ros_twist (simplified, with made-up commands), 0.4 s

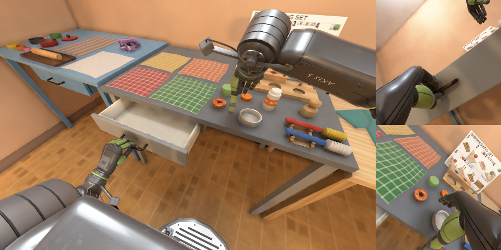R 491 28 959, 0 0 -100, 100 0 0, 96, tips 15 -12 123, 21 106 124, 4 106 125, -13 107 122, -28 104 102. L 314 362 755, 90 -5 -44, -44 2 -90, 0, tips 15 -43 124, 21 -50 123, 5 -47 122, -13 -48 121, -29 -57 110. Base. Head 22 47. Camera 96 32 1226, 64 25 -73, 37 -93 0

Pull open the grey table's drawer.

right_twist: {linear: {x: 0.000, y: 0.000, z: 0.000}, angular: {x: 0.00, y: 0.00, z: 0.00}}
right_gripper: {position: 0.096}
right_thumb: {thumb_x: 0.000, thumb_y: 0.000, thumb_z: 0.000}
right_index: {index_x: 0.000, index_y: 0.000, index_z: 0.000}
right_middle: {middle_x: 0.000, middle_y: 0.000, middle_z: 0.000}
right_ring: {ring_x: 0.000, ring_y: 0.000, ring_z: 0.000}
right_little: {little_x: 0.000, little_y: 0.000, little_z: 0.000}
left_twist: {linear: {x: -0.025, y: 0.001, z: 0.000}, angular: {x: 0.00, y: 0.00, z: 0.00}}
left_gripper: {position: 0.000}
left_thumb: {thumb_x: 0.000, thumb_y: 0.000, thumb_z: 0.000}
left_index: {index_x: 0.000, index_y: 0.000, index_z: 0.000}
left_middle: {middle_x: 0.000, middle_y: 0.000, middle_z: 0.000}
left_ring: {ring_x: 0.000, ring_y: 0.000, ring_z: 0.000}
left_little: {little_x: 0.000, little_y: 0.000, little_z: 0.000}
cmd_vel: {linear: {x: 0.000, y: 0.000}, angular: {z: 0.000}}
head: {pan: 0.00, tilt: 0.00}
